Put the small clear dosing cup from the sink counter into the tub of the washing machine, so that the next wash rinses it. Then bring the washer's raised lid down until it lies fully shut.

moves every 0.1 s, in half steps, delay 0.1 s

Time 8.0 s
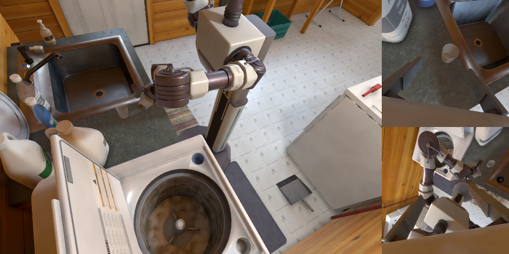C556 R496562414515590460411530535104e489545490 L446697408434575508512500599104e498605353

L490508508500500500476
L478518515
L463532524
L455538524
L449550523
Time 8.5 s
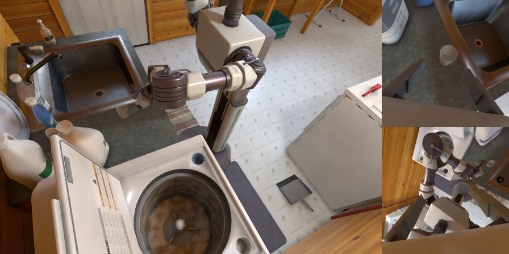C556 R496562414515590460411530535104e489545490 L441702411434575508512500599084e496608355

L449554515
L455552510e487550513
L460544505
L470534505
L479524503
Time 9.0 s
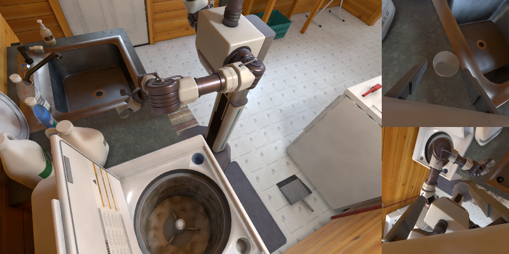C556 R496562414515590460411530535104e489546490 L429714413434575508512500599080e491620359

L489512502
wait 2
L504498501
hold
L502498500500500500474
hold
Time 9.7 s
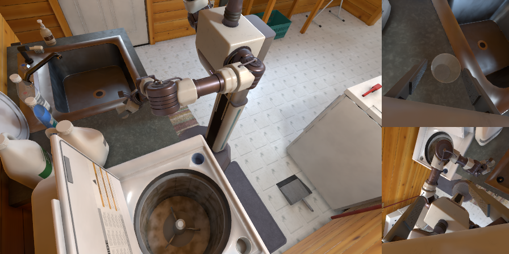C556 R496562414515590460411530535104e489546490 L427716414434575508512500599080e491624360

L502498500
hold
hold
hold
hold
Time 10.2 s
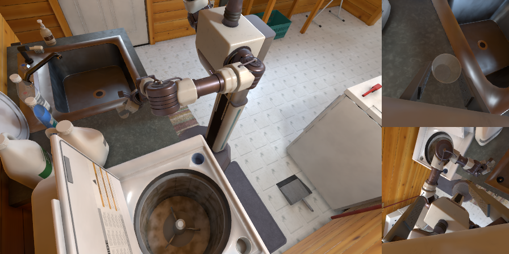C556 R496562414515590460411530535104e489546490 L427716414434575508512500599057e491624360

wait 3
L502488499
L506468493
L510444486500498500500
L516424475500496500500
L523412464502492499500e527426473
